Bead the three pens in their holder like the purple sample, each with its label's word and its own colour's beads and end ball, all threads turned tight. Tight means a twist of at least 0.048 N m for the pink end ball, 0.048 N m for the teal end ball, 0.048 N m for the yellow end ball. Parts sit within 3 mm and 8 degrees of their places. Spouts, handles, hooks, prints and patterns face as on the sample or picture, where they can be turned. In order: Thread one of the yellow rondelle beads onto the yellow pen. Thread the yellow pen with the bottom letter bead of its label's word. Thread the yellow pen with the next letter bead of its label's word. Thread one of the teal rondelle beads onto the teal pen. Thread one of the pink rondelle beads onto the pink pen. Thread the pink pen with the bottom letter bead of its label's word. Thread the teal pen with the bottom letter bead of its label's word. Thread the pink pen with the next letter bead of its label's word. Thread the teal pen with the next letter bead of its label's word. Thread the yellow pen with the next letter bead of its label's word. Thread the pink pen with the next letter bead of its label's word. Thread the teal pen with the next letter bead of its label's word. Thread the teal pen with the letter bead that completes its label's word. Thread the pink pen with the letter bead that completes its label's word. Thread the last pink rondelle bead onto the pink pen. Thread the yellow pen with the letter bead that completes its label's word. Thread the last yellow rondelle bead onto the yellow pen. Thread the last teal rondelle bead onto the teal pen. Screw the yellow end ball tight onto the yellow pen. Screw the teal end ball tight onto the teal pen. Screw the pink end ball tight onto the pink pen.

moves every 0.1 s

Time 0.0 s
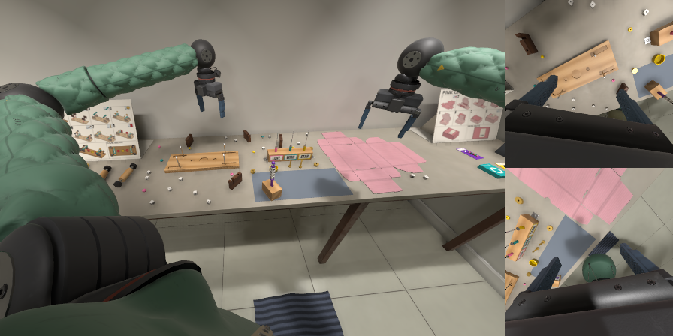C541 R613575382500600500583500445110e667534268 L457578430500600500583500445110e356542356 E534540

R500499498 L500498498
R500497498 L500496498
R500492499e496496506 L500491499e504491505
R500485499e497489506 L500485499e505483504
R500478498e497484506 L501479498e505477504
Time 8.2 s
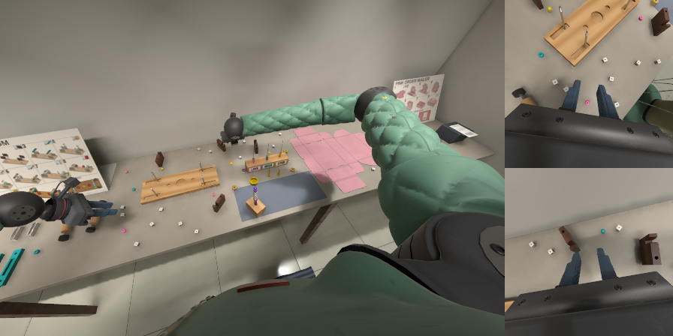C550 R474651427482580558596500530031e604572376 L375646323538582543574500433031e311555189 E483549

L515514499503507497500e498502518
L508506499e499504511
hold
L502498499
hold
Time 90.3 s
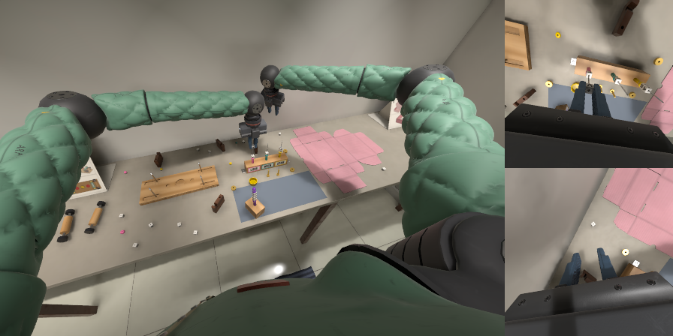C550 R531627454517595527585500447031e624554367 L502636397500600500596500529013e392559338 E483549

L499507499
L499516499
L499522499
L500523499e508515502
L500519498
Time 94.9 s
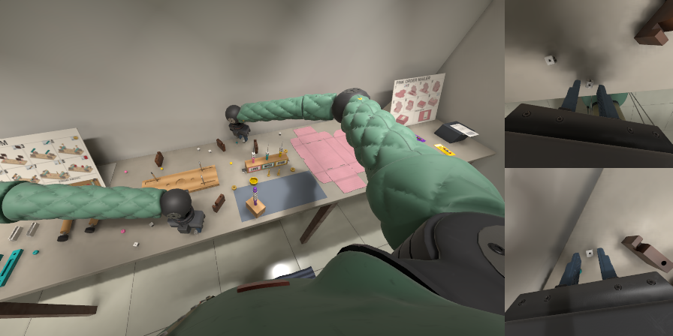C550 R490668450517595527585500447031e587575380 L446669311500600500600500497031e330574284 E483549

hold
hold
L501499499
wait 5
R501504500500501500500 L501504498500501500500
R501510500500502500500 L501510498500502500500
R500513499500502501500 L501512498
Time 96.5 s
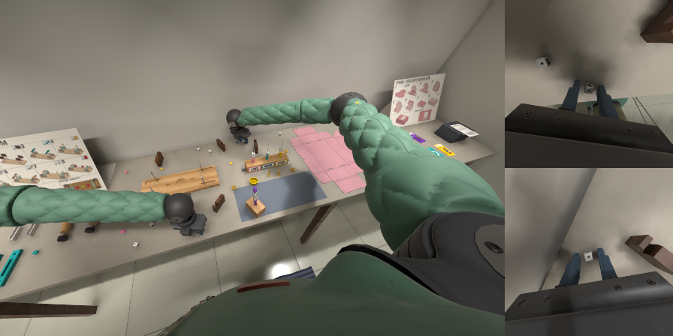C550 R490674451517595527584500445031e586578379 L446675311500600500600500495031e331577284 E483549

hold
hold
hold
R501499499
R501499499500500500495
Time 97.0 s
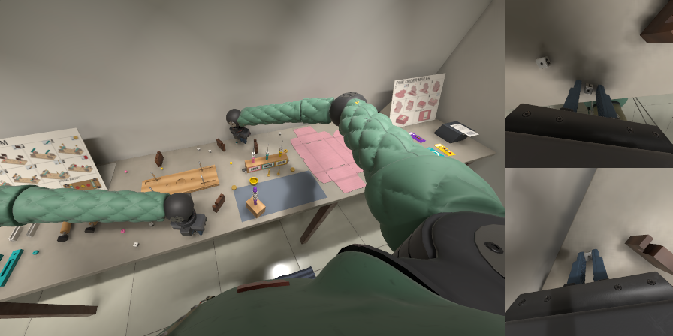C550 R490674451517595527584500445014e586578379 L446675311500600500600500495017e331577284 E483549

hold
hold
R501497499 L500497499
R501489499500499500500 L500488499500499500495
R500477500500498500500 L501477499e498484502
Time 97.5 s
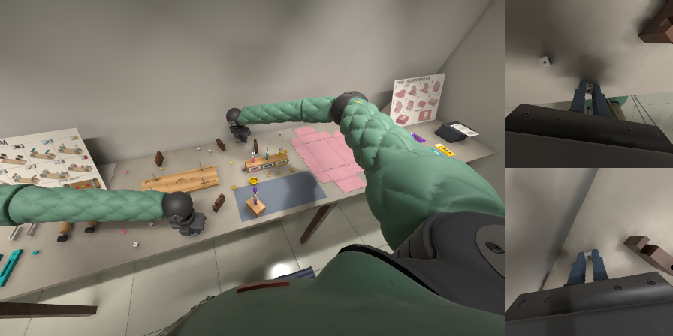C550 R490671450517595527584500446013e587577379 L446671311500600500600500496013e331576283 E483549

R500462500500496500500 L501463499500498500500
R501452498500494500500 L502452500500497500500
R505449492500492500500 L506450506500497501500
R510451484500489500500 L512451514500496501500e506472516
R519462474500486500500 L520463526499495500500e516478527
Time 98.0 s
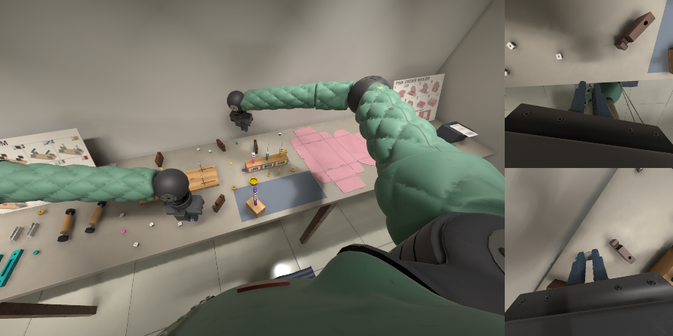C550 R493647446513595530592500460013e597565379 L449647316500600500600500502013e331563287 E483549

R525473466500484500500 L528474536499494500500e523488535
R529479460499483500500 L532479542500493500500e529492539
R528480459499482500500 L531482542501494500500e529492536
R527481459500482500500 L531483541501494500500
R526481459500482500500 L530482540501493500500
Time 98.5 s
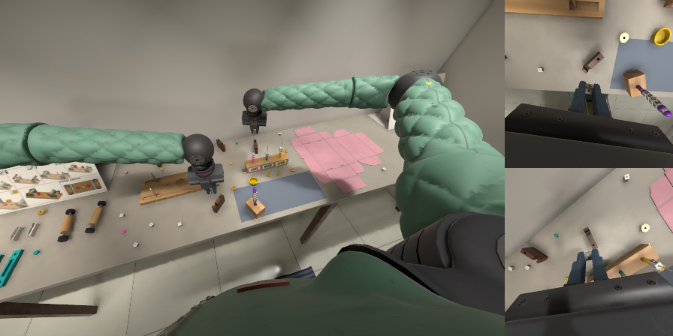C550 R507636425502594533600501492013e621558369 L466637338500600500599500514013e345556306 E483549

R525483459499481499500 L530482541500492500500
R523483461499481499500 L530482541500492500500e533495530
R522484464499482500500 L529483539501493499500e532494527
R521486467500483500500e529494479 L527484537501493499500
R515493475500487500500 L521487528501494500500
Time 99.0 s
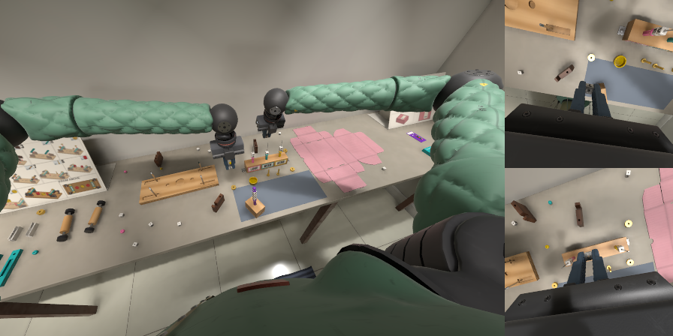C550 R519627406491594532597500526013e642553355 L481628360500600499596500528013e361552321 E483549

R508498485500493500500 L513490518501497500500
R503502491 L505496509
R499500497500499500500
hold
hold
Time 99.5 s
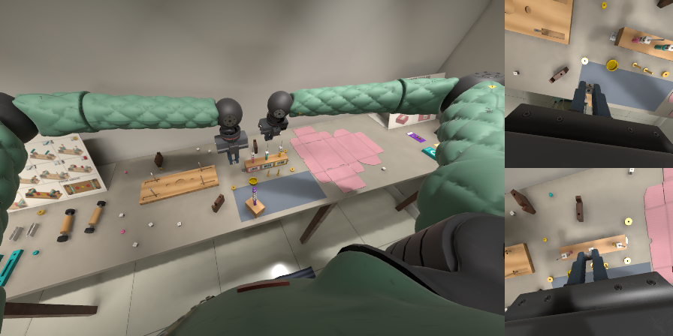C550 R521628403490595531595500530013e646553352 L484627364500600500595500530013e366551324 E483549

hold
hold
L499498498500499500500
R499498498
L498499498
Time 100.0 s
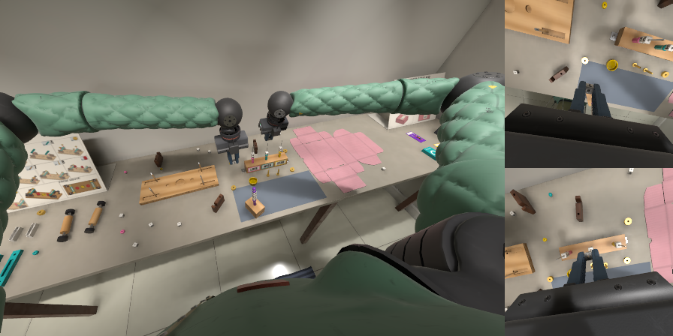C550 R521628403490595531595500530013e646553352 L483626364500600500595500530013e365551324 E483549

hold
R499498499
hold
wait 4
R499499498
R499502498
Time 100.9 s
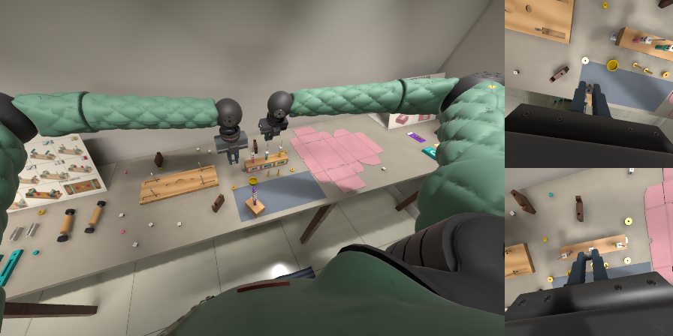C550 R521629403490595531595500530013e646553352 L483627364500600500595500530013e365551324 E483549

R499504499500501500500
R499504499
R500504498
R500504498
R499504498
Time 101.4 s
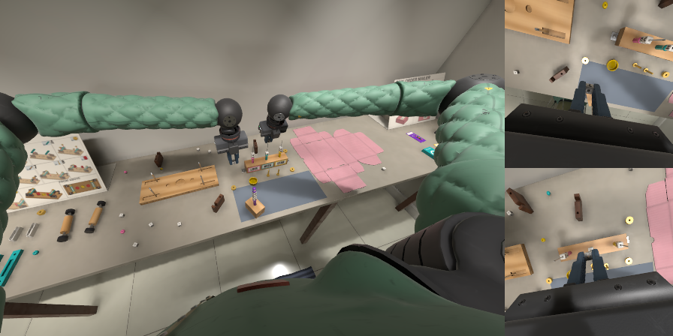C550 R521632403490595531596500529013e645554353 L483627364500600500595500530013e365551324 E483549

R499504499500501499500
R499504499
R499504498500500500500
R500504498
R500503499
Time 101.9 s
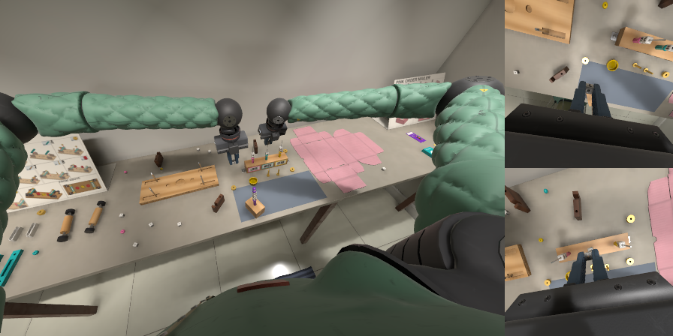C550 R521635403491595531596500529013e645556353 L483627364500600500595500530013e365551324 E483549

R499501499
hold
hold
hold
R500507498
R500516499
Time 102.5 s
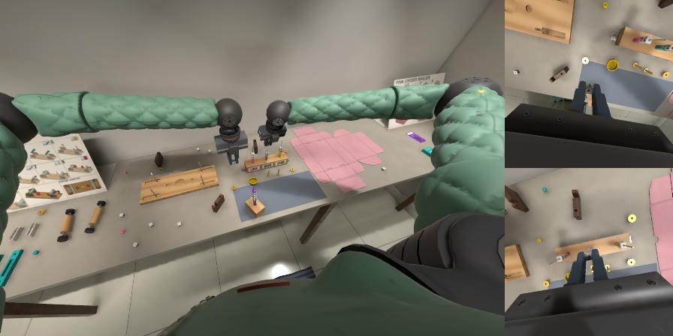C550 R521638403491595531596500529013e644557354 L483627364500600500595500530013e365551324 E483549

R500523499
R500524499
R499519499e494506505
R499512498500500500518e493504505
R499503498
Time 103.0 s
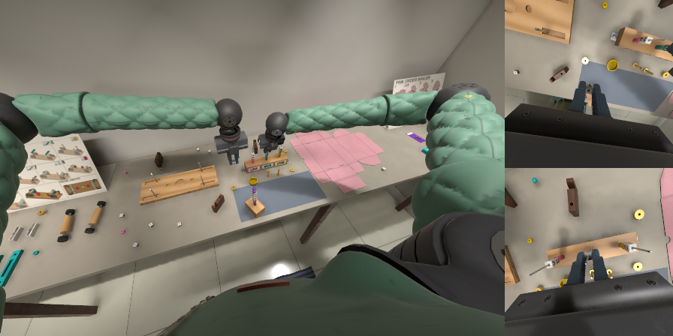C550 R521649403491595531596500529026e643561354 L483627364500600500595500530013e365551324 E483549

hold
hold
R500497499
R500489499
R499478499
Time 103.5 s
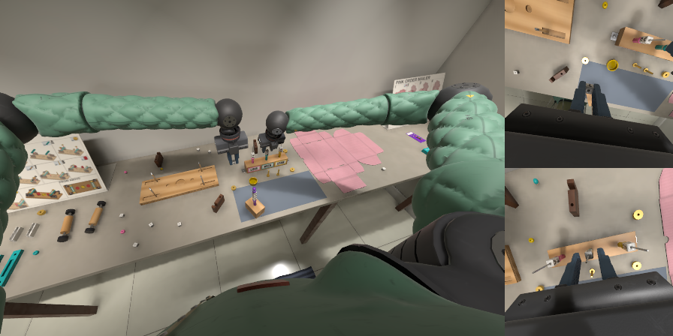C550 R521646403491595531596500529031e643560354 L483627364500600500595500530013e365551324 E483549

R499464499
R501454500 L501498499
R508453506500501500500 L507498504
R515458514e509485494 L514499510
R527475525500502500500e510490490 L524499519
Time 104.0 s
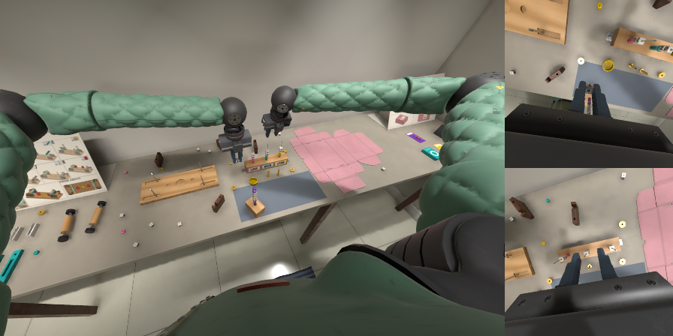C550 R526624408491595531596500528031e648553351 L488627367500600500595500531013e369552327 E483549

R535492532500503500500e512498489 L532499525
R539500536500504500500e512502489 L537499529
R539500537501504500500e508502492 L538498530
R538501535501504499500e506502494 L538498529
R538500535501503499500 L538497529
